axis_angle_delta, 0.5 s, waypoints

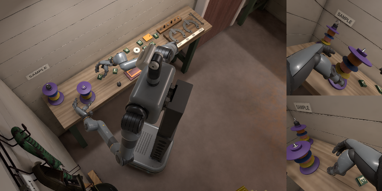R 478 -160 158, 14 56 -82, 94 -33 -7, 53, tips 17 13 124, 27 82 125, 6 83 125, -13 40 67. L 513 67 90, 23 -91 -34, -97 -24 0, 94, tips 17 9 123, 29 -102 125, 6 -102 125, -18 -102 121. Base. Camera -88 600 1685, 13 -42 -90, -93 -37 4

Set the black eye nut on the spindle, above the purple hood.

right position: -10.0 -4.9 -5.3; rotation: -0.24 -0.05 -0.97 18.7; gripper: 5.0; thumb: 0.0 0.2 0.0; index: 0.0 -0.2 0.0; middle: 0.0 -0.2 0.0; ring: 0.0 0.0 0.0
left position: 0.0 0.1 0.0; gripper: 9.4; thumb: 0.0 0.1 0.0; index: 0.0 0.0 0.0; middle: 0.0 0.1 0.0; ring: 0.0 0.0 0.0
base: 0.0 0.0 0.0
